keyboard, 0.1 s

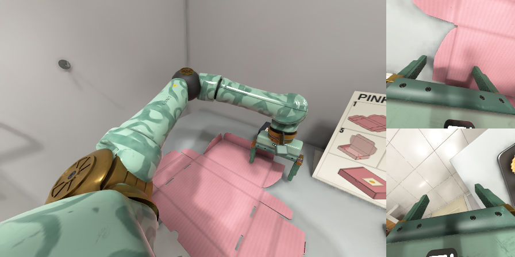R 537 274 -278, 0 100 0, -43 0 90, 110. L 264 342 313, 5 100 -3, -73 6 68, 109. Base. Head 65 31. Camera 369, 0 51 86, 100 0 0

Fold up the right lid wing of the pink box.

L> f4 s1
